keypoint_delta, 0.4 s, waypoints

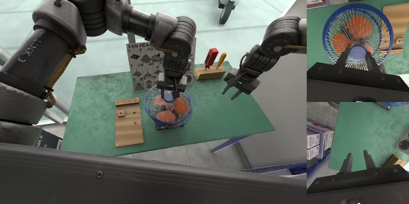R 357 484 345, 0 100 0, -69 0 72, 34. L 72 476 329, 0 100 0, -98 0 20, 49. Camera 695, 0 85 53, 100 0 0

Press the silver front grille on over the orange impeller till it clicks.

R499500500 L514512496510500498491499502
